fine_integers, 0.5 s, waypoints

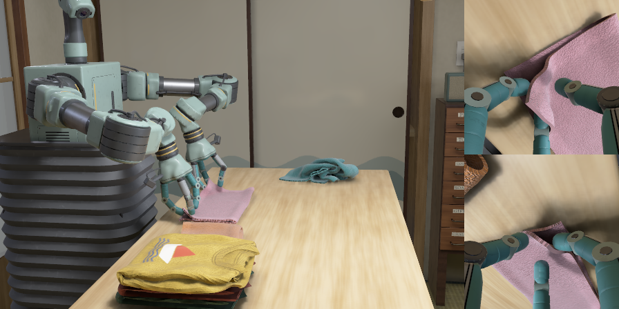R 378 -140 855, 29 8 -95, -51 86 -8, 30, tips 0 -24 147, 20 11 146, -19 11 146. L 388 103 856, 29 9 -95, 96 -1 29, 31, tips 0 25 146, 20 -11 146, -19 -11 146. Base. Camera 764 -1525 1290, -18 96 -20, 98 18 -3
37758,-14000,85527,-7623,27289,-10,3024,0,-2446,14654,1963,1110,14615,-1938,1110,14585,38777,10279,85562,20934,21067,4050,3051,0,2475,14628,1967,-1118,14622,-1939,-1120,14606,0,0,0

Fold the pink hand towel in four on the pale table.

37052,-13893,85646,-7725,27832,236,3662,0,-2647,14595,2277,1341,14648,-2314,1331,14618,38113,10300,85643,21246,21339,3524,3650,0,2621,14675,2275,-1344,14658,-2353,-1350,14713,-1,-7,-4
